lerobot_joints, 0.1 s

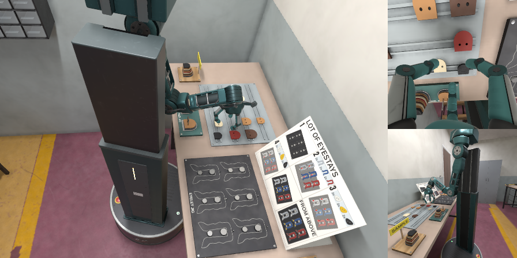R joints 89 8 113 39 -104 123, 150 -340 79, -1 1 -100, -96 28 1, 62, tips 0 -39 153, 34 19 152, -34 20 152. Torso joints 776. Base. Camera -618 -240 979, 60 4 -80, 19 -98 10
{"j1.pos": 89.3, "j2.pos": 7.6, "j3.pos": 112.8, "j4.pos": 38.9, "j5.pos": -103.6, "j6.pos": 122.6, "grip.pos": 42, "thumb_x.pos": 0.0, "thumb_y.pos": -39.2, "thumb_z.pos": 152.6, "index_x.pos": 33.7, "index_y.pos": 19.4, "index_z.pos": 152.2, "middle_x.pos": -33.9, "middle_y.pos": 19.6, "middle_z.pos": 152.1, "t1.pos": 776.1, "forward.pos": 0.0, "left.pos": 0.0, "turn_left.pos": 0.0}

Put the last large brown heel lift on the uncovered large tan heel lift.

{"j1.pos": 89.0, "j2.pos": 14.7, "j3.pos": 98.8, "j4.pos": 38.0, "j5.pos": -97.7, "j6.pos": 118.2, "grip.pos": 42, "thumb_x.pos": 0.0, "thumb_y.pos": -39.6, "thumb_z.pos": 152.6, "index_x.pos": 33.4, "index_y.pos": 18.9, "index_z.pos": 152.4, "middle_x.pos": -33.6, "middle_y.pos": 19.0, "middle_z.pos": 152.3, "t1.pos": 776.1, "forward.pos": 0.0, "left.pos": 0.0, "turn_left.pos": 0.0}
